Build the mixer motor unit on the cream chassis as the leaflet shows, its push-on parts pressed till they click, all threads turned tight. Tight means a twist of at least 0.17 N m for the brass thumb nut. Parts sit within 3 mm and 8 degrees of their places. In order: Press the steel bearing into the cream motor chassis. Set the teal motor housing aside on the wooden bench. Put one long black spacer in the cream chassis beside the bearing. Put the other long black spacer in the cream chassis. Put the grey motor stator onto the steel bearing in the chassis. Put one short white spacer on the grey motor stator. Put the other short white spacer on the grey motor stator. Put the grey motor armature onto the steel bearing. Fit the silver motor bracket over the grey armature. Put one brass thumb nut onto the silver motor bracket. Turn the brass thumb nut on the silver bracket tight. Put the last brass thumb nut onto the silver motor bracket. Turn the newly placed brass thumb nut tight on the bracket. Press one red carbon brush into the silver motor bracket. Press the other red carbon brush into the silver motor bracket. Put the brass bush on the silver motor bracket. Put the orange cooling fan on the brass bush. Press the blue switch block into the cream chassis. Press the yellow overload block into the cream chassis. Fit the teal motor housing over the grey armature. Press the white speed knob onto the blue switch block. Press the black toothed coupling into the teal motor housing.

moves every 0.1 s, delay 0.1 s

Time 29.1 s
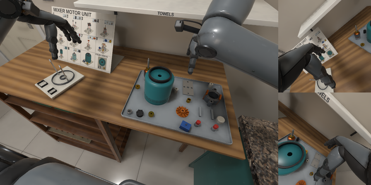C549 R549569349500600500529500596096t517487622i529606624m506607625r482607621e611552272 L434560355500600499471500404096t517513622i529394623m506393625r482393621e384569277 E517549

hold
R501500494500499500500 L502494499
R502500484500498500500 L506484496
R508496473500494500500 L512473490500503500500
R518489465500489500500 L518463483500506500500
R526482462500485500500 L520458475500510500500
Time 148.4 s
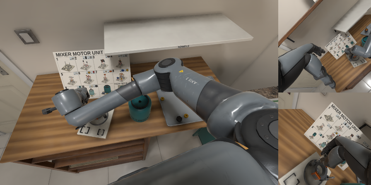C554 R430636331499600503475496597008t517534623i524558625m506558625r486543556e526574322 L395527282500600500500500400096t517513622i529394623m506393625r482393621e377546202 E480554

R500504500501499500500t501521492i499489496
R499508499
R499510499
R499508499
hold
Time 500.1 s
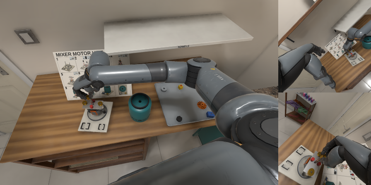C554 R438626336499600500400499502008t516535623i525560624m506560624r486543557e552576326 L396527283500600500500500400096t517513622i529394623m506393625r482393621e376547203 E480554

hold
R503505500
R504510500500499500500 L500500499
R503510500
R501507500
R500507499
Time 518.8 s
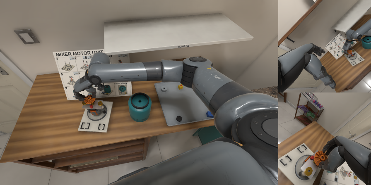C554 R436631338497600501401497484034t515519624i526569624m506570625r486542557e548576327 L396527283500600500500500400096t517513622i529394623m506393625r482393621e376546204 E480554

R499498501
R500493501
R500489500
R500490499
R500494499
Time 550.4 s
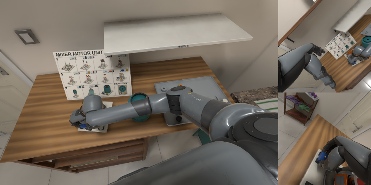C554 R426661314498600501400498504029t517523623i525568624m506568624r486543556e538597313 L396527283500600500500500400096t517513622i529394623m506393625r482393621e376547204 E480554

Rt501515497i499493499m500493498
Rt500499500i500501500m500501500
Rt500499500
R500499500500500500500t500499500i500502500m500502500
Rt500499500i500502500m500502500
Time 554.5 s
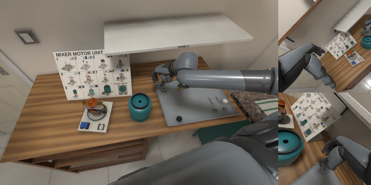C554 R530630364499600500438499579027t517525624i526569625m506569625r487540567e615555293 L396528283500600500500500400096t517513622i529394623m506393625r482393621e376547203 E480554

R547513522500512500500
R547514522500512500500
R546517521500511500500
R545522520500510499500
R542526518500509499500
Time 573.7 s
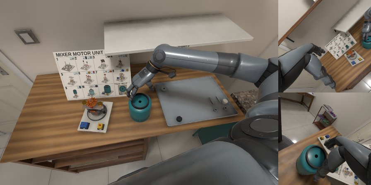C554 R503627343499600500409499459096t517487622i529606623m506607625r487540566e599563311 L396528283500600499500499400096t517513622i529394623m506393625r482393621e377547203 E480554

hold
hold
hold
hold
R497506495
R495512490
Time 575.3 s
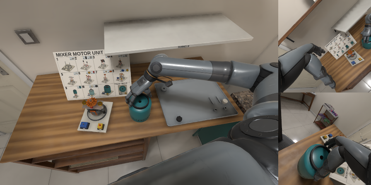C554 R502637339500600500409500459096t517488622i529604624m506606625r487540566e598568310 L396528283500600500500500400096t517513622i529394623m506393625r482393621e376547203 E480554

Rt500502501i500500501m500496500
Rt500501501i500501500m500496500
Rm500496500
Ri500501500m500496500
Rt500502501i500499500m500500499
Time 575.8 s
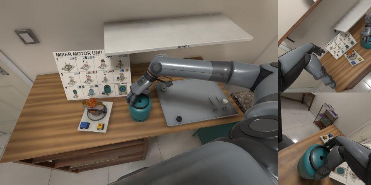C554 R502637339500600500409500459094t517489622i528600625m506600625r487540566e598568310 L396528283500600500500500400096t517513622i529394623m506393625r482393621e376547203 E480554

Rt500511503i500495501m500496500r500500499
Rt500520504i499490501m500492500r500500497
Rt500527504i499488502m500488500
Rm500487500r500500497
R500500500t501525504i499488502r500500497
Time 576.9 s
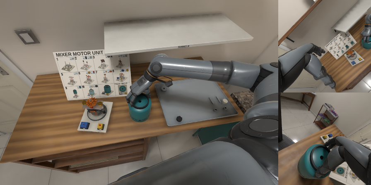C554 R502637339500600500409500459089t516493624i528599625m506599624r487540559e598568310 L396528283500600500500500400096t517513622i529394623m506393625r482393621e376547203 E480554

R498474502t502524503r500501499
R495462503e501483504
R490454504500502500500e498480507
R483453503500504500500r500501499
R475455502500506500500
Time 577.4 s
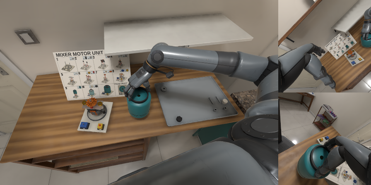C554 R499622340500600500409500460089t517493624i528599625m506598624r487542557e598562312 L396528283500600499500499400096t517513622i529394623m506393625r482393621e376547203 E480554

R466461501499508500500
R460466500499509500500
R457470499500510500500
R455472498501511501500
R455473497501511501500
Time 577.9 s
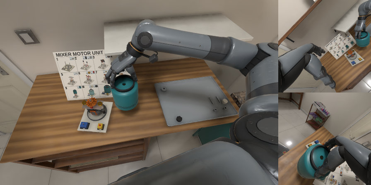C554 R481602340501600499404501474089t517493624i528599625m506598624r486543556e588559320 L396528283500600499500499400096t517513622i529394623m506393625r482393621e376547203 E480554

R455473497500511501500e466492517
R454475498500511500500
R452477497500512500500
R451481497500513501500
R455493497501512501500
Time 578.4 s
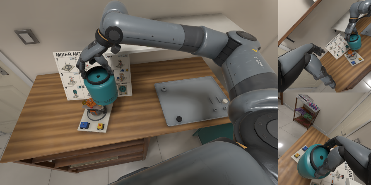C554 R456588339501600499400501494089t517493624i528599625m506598624r486543556e567555329 L396528283500600499500499400096t517513622i529394623m506393625r482393621e376547203 E480554

R462510497501509501500
R473520497500506501500
R486521498500503500500
R496515500
R501507500
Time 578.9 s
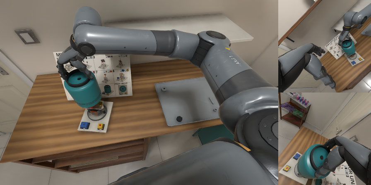C554 R439592337501600499400501509089t517493624i528599625m506598624r486543556e552557331 L396528283500600499500499400096t517513622i529394623m506393625r482393621e377547203 E480554

hold
Rt501523503i499487502
R500499500
hold
hold
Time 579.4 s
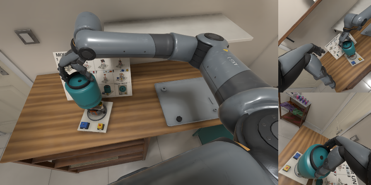C554 R439594337500600499400500509089t517493624i528599625m506598624r486543556e552558331 L396528283500600500500500400096t517513622i529394623m506393625r482393621e376547203 E480554

hold
R500510499501501501500
R500521498502501501500
R500529498e502511498
R500530499
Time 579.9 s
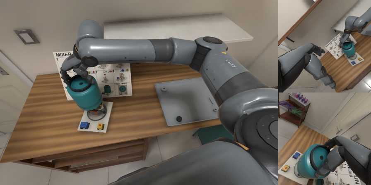C554 R438600337499600501401499510089t517493624i528599625m506598624r486543556e552561331 L396528283500600499500499400096t517513622i529394623m506393625r482393621e376547203 E480554

R500525500
R500517500
R500511499
R500506499
R501503500
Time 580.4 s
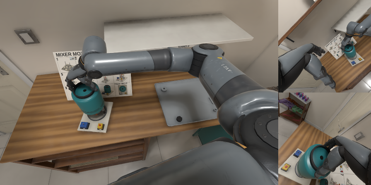C554 R438611337500600501401499510089t517493624i528599625m506598624r486543556e553566329 L396528283500600499500499400096t517513622i529394623m506393625r482393621e376547203 E480554

hold
hold
hold
R500507499
R500515499
R500523499t501522504i499487502m499487501
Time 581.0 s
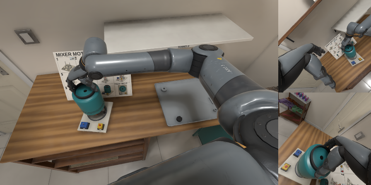C554 R438613337499600501401499510089t516493624i528599625m506598624r486543556e553567329 L396528283500600499500499400096t517513622i529394623m506393625r482393621e376547203 E480554

R500527500
R500526500
R500520500
R501514499
R500508499
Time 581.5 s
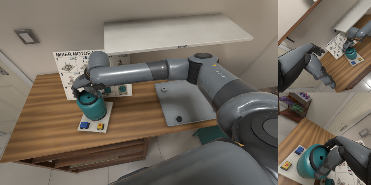C554 R438626337500600501401500510089t516492623i528598625m506597625r486543556e552573327 L396528283500600499500499400096t517513622i529394623m506393625r482393621e376547203 E480554

R500503499
hold
hold
hold
R500501500
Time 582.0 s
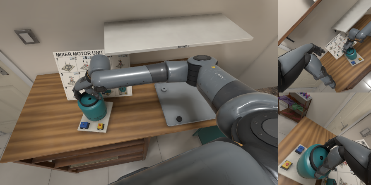C554 R438628337499600501401499510089t516492623i528598625m506597625r486543556e552574327 L396528283500600499500499400096t517513622i529394623m506393625r482393621e376547203 E480554

R500503500
R500504499
R500505500
R501505500
R501506500
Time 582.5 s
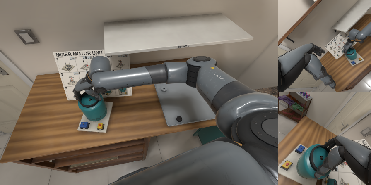C554 R438630337499600501401499510089t516492623i528598625m506597625r486543556e552575326 L396528283500600499500499400096t517513622i529394623m506393625r482393621e376547203 E480554

R501505500
R500506500
R500504500
R501499500
hold
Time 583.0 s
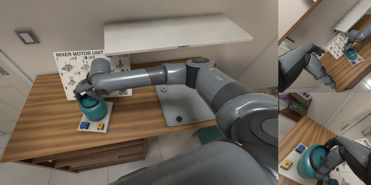C554 R438632337500600501401499510090t516491623i528598625m506598625r486543556e552576326 L396528283500600500500500400096t517513622i529394623m506393625r482393621e376547203 E480554

hold
Rt503523504i500489502m499488500
hold
hold
Rt501517503i500491501m499491500
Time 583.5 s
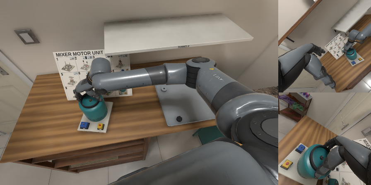C554 R438632337500600501401500510089t517492623i528598625m506598625r486543556e552576326 L396528283500600499500499400096t517513622i529394623m506393625r482393621e376547203 E480554

R500500500t500505501i500497500m500497500
Rt499500500i500501500m500501500
Rt500499499i500502500m500502500
Rt500499499m500502500
Rt500498499i500502500m500502500
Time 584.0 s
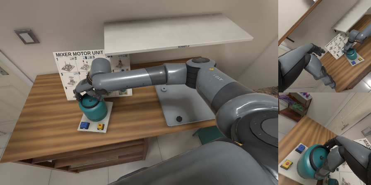C554 R438632337499600501401499510093t517490623i528600625m506599625r486543556e552576326 L396528283500600499500499400096t517513622i529394623m506393625r482393621e376547203 E480554

Ri500503499m500504500
Ri500503499m500504500r500500501
Ri500503499m500505500r500499505
Rt500499500
Rr500499505
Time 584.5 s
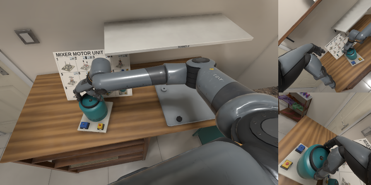C554 R438632337499600501401499510096t517488622i529603625m506605625r487542559e552576326 L396528283500600499500499400096t517513622i529394623m506393625r482393621e376547203 E480554

Rr500499504
Rm500501499r500499504
Rr500499503
Rr500499502
Ri500501500r500500502
hold
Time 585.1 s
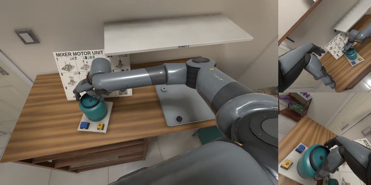C554 R438632337499600501401499510096t517487622i529605624m506607624r487540566e552576326 L396528283500600499500499400096t517513622i529394623m506393625r482393621e376547203 E480554

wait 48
R501498500t500503501i500499500m500499500
R501490500t500512502i499494501m500493500
R504481500t500517501i499489500m500488500
R518476501500502500500t500515500i499490499m500487500
R535476503500506500500t500511499m500487500
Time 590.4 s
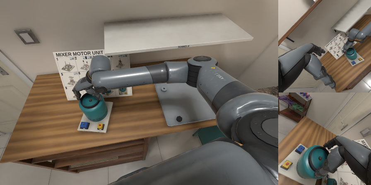C554 R439628337499600501401499510085t517498624i528597626m506600624r487541567e553574327 L396528283500600499500499400096t517513622i529394623m506393625r482393621e376547203 E480554

R549484505499510500500t500511500i499494499m500488500
R555494506499513500500t500514500i499490500m500488500
R556504507500516499500t500513500i499487500m500488500
R555510507500518499500t500504500i499488500m500488500
R554514507499518500500t500502500i499494500m500495500
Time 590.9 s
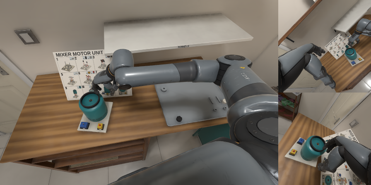C554 R463621340499600501404499530048t517517623i527582625m506581624r487541567e576571323 L396528283500600500500500400096t517513622i529394623m506393625r482393621e376547203 E480554

R553517507499517500500t500501500i500495500m500495500e543494475
R553518507500517499500i500496500e540491474
R554518506500516499500t500499500i500500501m500500501
R554519505500515500500t500505500i500498500m500498500r500500499
R553520505500514500500t499501500i500499500m500499500r500499500
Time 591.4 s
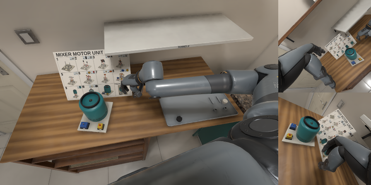C554 R492630344499600501419499558037t517519623i526573625m506573625r487541567e600568309 L396528283500600500500500400096t517513622i529394623m506393625r482393621e376547203 E480554

R552520505499513499500t500505500i500495499m500496499r500500499
R552521505499512499500t499500500i500499500m500499500r500500501
R552522504500511500500
R553521503500510500500t500499500m500501500
R554520503500510500500i500501500m500501500
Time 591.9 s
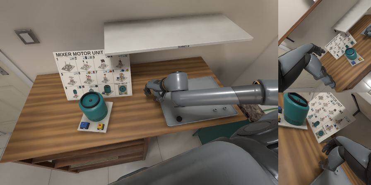C554 R521641347500600500435500576033t517522623i526571625m506571625r487540567e614560294 L396528283500600499500499400096t517513622i529394623m506393625r482393621e376547203 E480554

R554519503500511499500
R553517503500511499500
R554515504500512500500
R555513504500512500500
R555511503500512500500e504483488
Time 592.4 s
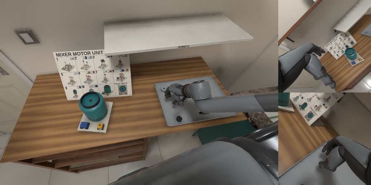C554 R549651349500600500452500587034t517522623i526572625m506572624r487540567e620550283 L396528283500600500500500400096t517513622i529394623m506393625r482393621e376547203 E480554

R555508503500513500500
R556506503500513500500
R556505504500512500500
R556504504500512500500
R556504503499511500500
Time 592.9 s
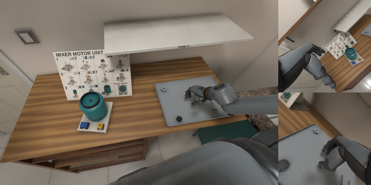C554 R579655351500600500472500596034t517522623i526572625m506572624r487540567e622544276 L396528283500600499500499400096t517513622i529394623m506393625r482393621e376547203 E480554

R557503503500509500500
R557503504500507500500
R557503504500506500500
R556503505500504500500
R556503504500503499500
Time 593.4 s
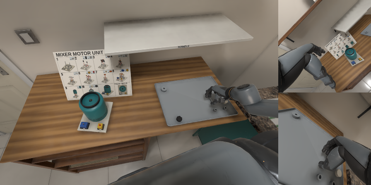C554 R610656354499600500488500599034t517522623i526572625m506572624r487540567e625548266 L396528283500600500500500400096t517513622i529394623m506393625r482393621e376547203 E480554

R553502504500502499500
R549502504500502500500
R538501503
R525500502
R512500501
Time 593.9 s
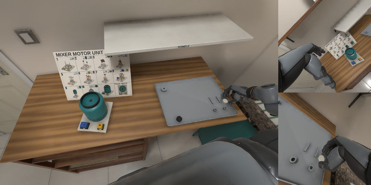C554 R637658355499600499492501600034t517522623i526572625m506572624r487540567e625556264 L396528283500600500500500400096t517513622i529394623m506393625r482393621e376547203 E480554

hold
hold
hold
hold
hold
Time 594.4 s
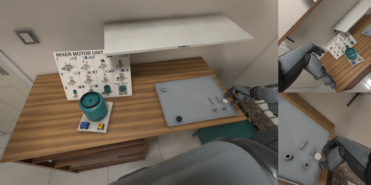C554 R640658356499600499492501600034t517522623i526572625m506572624r487540567e625558265 L396528283500600500500500400096t517513622i529394623m506393625r482393621e376547203 E480554

hold
R496506503
R492512506501501499500
R493515506
R496515504
R499514502
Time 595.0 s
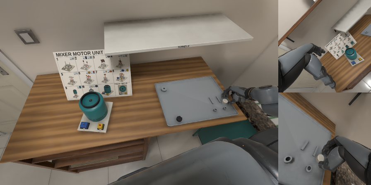C554 R638663358500600500493500600034t517522623i526572625m506572624r487540567e624561266 L396528283500600500500500400096t517513622i529394623m506393625r482393621e376547203 E480554

R500511500
R500506499
hold
R500500500
Rt500502500i500497500m500497500
Rt500504500i500495500m500495500
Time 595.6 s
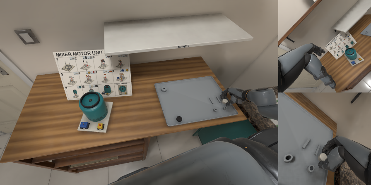C554 R637667358500600500493500600034t517522623i526572625m506572624r487540567e623565267 L396528283500600500500500400096t517513622i529394623m506393625r482393621e376547203 E480554

Rt500504500
Rt500504500i500495500m500495500
Rt500503500i500495500m500495500
Rt500499500i500499500m500495500
Rt500501500i500499500m500499500r500500499
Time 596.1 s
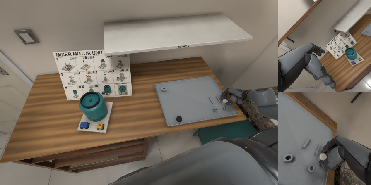C554 R637667358500600500493500600024t517525624i525566625m506565625r487540567e623566267 L396528283500600500500500400096t517513622i529394623m506393625r482393621e376547203 E480554

Rt502520495i499491497m500493497r500500498
Rt504537485i499482493m500485492r500500497
Ri499482493r500500497
Rt504535485i498480493m500483492r500500497
Rt504535485r500500497
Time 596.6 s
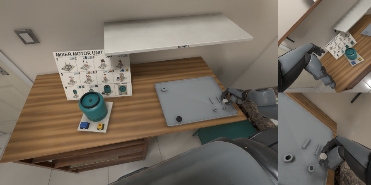C554 R637667358500600500493500600020t517528623i525566624m506564624r487540564e623566267 L396528283500600499500499400096t517513622i529394623m506393625r482393621e376547203 E480554

Ri498479493m500482492r500500497
Rt504536484i498478492r500500497
Rt505537483m500481491r500500497
R499498500t505539482m500480491
R497491501t506539481i498477491m500480490r500501497
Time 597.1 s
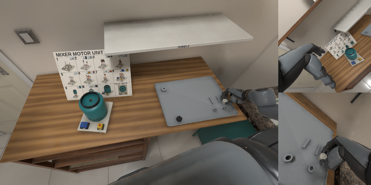C554 R637667358500600500493500600020t516528623i525565625m506564624r487541559e623566267 L396528283500600500500500400096t517513622i529394623m506393625r482393621e376547203 E480554

R492483502500499500500t506540481m500479490
R475483503500496500500t506541480i498476491
R458487503500493500500t506541479i498476490m500478489r500501499
R448493504500491500500t507542478i498475490
R444497503500491500500t507545476i498474489m500477488r500501499
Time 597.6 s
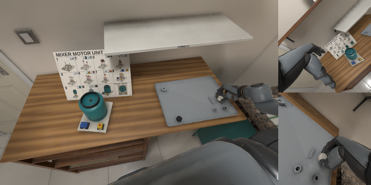C554 R624660359500600501486500599019t516529623i525565625m506564624r487542557e624557267 L396528283500600500500500400096t517513622i529394623m506393625r482393621e376547203 E480554

R444500503500491501500
R444501503500491501500
R444502501500491500500
R444501499500490500500
R444499498500490500500
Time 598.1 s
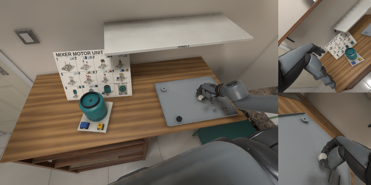C554 R594660360501600501469499595019t516529623i525565625m506564624r486543556e622553274 L396528283500600500500500400096t517513622i529394623m506393625r482393621e376547203 E480554

R444498496499489500500
R445496494499489501500e491490524
R446494491500489501500e490491523
R446493488500488500500e491494519
R447491486500487500500e491497516
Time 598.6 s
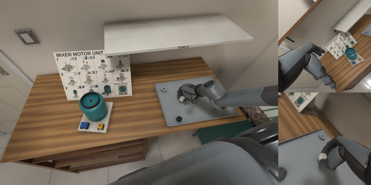C554 R564659357500600501450499587019t516529623i525565625m506564624r486543556e618549286 L396528283500600499500499400096t517513622i529394623m506393625r482393621e376548203 E480554

R448490484500487500500e492497515
R448488483500487500500e491497516
R448486481500486501500
R449485479500486501500
R450486478499487500500
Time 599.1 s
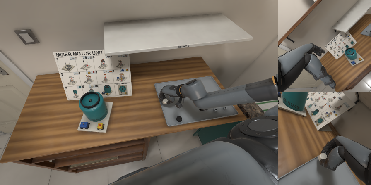C554 R536652347500600501430499572019t516529623i525565625m506564624r486543556e614547295 L396528283500600499500499400096t517513622i529394623m506393625r482393621e376547203 E480554

R451485478500487500500
R450485478500487500500
R450486478500488500500t509545476
R449487479500489500500e480507525
R449487480500490500500
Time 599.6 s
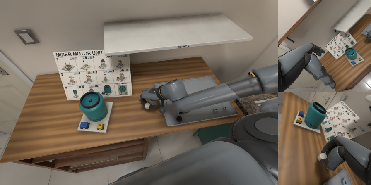C554 R509644335500600501416500554019t517529623i525565625m506564624r486543556e607550304 L396528283500600500500500400096t517513622i529394623m506393625r482393621e376547203 E480554

R449487480500490500500
R449488479500491500500
R449488479500492501500
R449489480500492501500e458508526
R448489481500493500500
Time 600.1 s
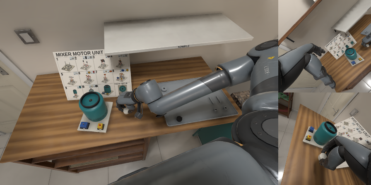C554 R482638324499600501408499539019t518528623i525565625m506564624r486543556e591556319 L396527283500600499500499400096t517513622i529394623m506393625r482393621e376547203 E480554

R448490482500494500500
R447492482500494500500
R447494484500494501500
R446498486500494501500e447505510
R446503489500494501500
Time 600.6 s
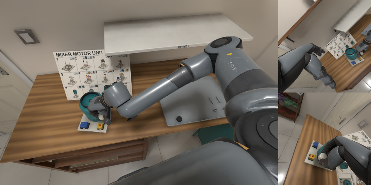C554 R454634314500600500404500527019t518528623i525565625m506564624r486543556e565560329 L396528283500600499500499400096t517513622i529394623m506393625r482393621e376547203 E480554

R447511495500495500500
R451519502500495500500
R460527510
R471533515501498501500
R486531512t506545476
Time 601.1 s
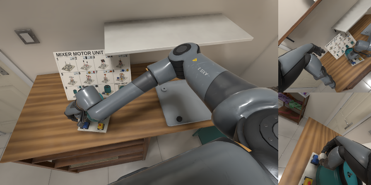C554 R428643314501600500402501519019t518528623i525565625m506564624r486543556e538566329 L396528283500600499500499400096t517513622i529394623m506393625r482393621e377547203 E480554

R497523506e495513495
R502513502e500506498
R502505501
hold
hold
